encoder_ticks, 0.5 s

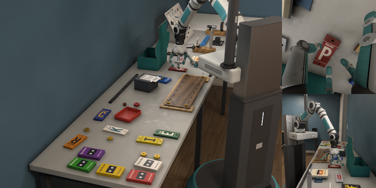R joints -1 49 94 -1 37 -102, 628 7 48, 0 -1 -100, -22 98 -1, 70, tips 0 -43 146, 113 -36 129, 26 35 147, -25 35 147, -113 -36 129. Torso joints 733. Base. Camera -1592 1608 1078, 79 -46 -42, -51 -86 -1
2039,2609,3113,2042,2472,893,70,0,-43,146,113,-36,129,26,35,147,-25,35,147,-113,-36,129,733,0,0,2048

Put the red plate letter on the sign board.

2046,2637,3104,2049,2446,603,70,0,-43,146,112,-37,129,26,35,147,-25,35,147,-112,-37,129,733,0,0,2048
